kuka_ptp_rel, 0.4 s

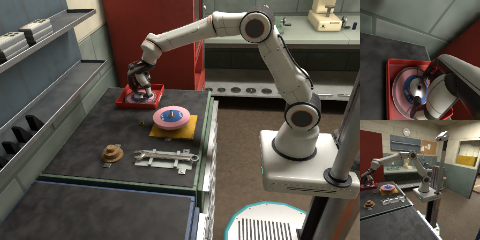R joints 13 27 84 -32 47 24, 742 -186 20, -6 6 -100, 79 -61 -8, 30, tips 22 31 158, 23 102 157, 9 64 89, -14 60 80, -31 59 73. Torso joints 578. Base. Camera 339 896 667, 16 -80 -57, -98 -16 -5

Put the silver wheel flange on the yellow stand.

PTP_REL {A1 -0.03, A2 -1.38, A3 -1.55, A4 0.09, A5 3.27, A6 -2.31}
GRIP(14.0)
SET_ring({ring_x -0.8, ring_y 1.4, ring_z -0.5})
SET_little({little_x -0.5, little_y 1.1, little_z 0.1})
